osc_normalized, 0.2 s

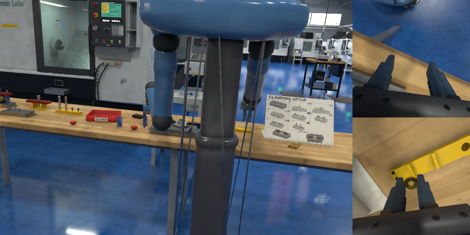R 612 -381 90, 0 -1 -100, 51 86 -1, 25. L 389 270 99, 0 0 -100, 0 100 0, 62. Base. Camera -1220 272 600, 96 -9 -27, -8 -100 5

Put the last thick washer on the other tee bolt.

[0.002, 0.000, 0.107, 0.000, 0.000, 0.000, 0.68, 0.001, -0.001, 0.114, 0.000, 0.000, 0.000, -0.32, 0.000, 0.000, 0.000]
